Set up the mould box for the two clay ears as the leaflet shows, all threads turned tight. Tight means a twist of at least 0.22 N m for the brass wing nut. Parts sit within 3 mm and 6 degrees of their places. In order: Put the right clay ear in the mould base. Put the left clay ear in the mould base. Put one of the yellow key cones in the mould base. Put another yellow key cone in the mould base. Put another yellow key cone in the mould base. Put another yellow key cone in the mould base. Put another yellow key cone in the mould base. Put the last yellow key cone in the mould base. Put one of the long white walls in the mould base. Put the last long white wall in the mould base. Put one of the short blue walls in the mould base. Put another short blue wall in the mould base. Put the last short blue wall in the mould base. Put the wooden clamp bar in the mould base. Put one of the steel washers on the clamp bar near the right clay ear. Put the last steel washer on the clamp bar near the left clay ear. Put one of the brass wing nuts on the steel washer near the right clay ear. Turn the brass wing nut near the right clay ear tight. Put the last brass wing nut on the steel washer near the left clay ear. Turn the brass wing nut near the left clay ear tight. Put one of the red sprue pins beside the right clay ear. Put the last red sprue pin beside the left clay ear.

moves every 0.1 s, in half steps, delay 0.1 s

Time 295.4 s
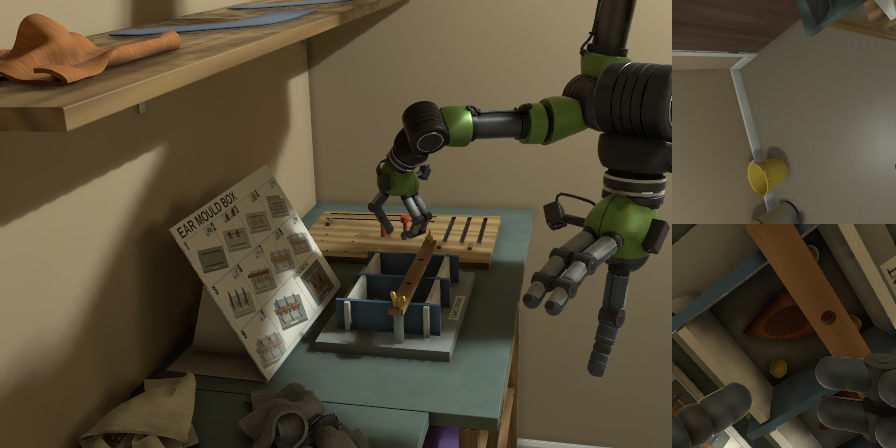C518 R524635647500600499570499428033t500475630i512524630m488524631e621575653 L550589437448569450550572548126t500575645i512426647m488426647e632560514

R516500636502508500500
R516500636502508500500
R516498636502508500500
R516498638502508500500
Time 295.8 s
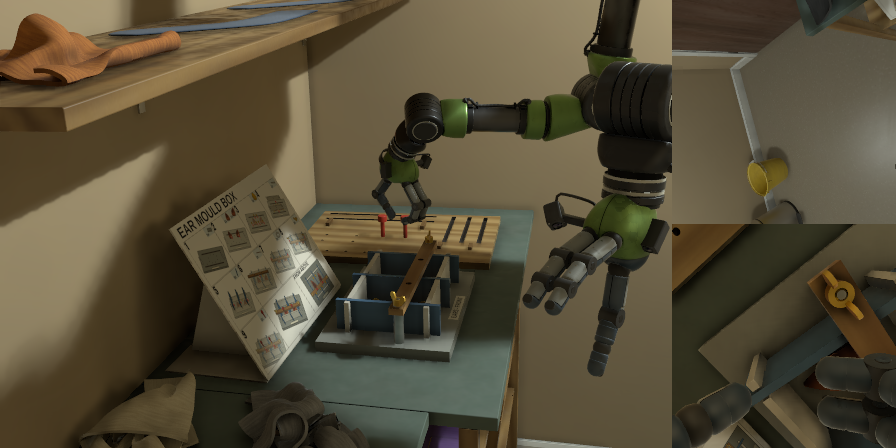C518 R526635670500600499566499425033t500475630i512524630m488524631e625576656 L550589437448569450550572548126t500575645i512426647m488426647e632559514

R516498638502508500500
R516500638502508500500
R518502636502508500500
R518506636502508500500
